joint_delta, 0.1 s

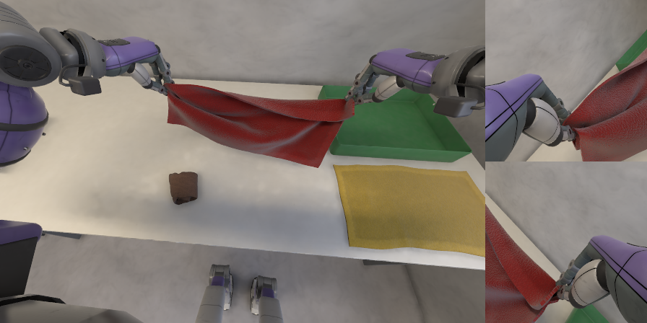R joints 45 65 -13 133 60 -64 25, 465 -209 314, 31 14 -94, 85 40 34, 0, tips 15 41 124, 22 54 127, 6 43 121, -13 47 122. L joints 42 58 -7 133 59 -69 20, 466 209 314, 31 -15 -94, -85 40 -34, 0, tips 13 -38 125, 22 -52 126, 6 -50 125, -13 -47 122. Torso joints 482. Base. Head 5 58. Camera 130 6 558, 53 5 -85, 9 -100 0

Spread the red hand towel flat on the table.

R499501501501501501500500t506537477i496471485m499497497r500500500 L501501500501501499501500t508456475i496528485m499512493r500499500 B501500499
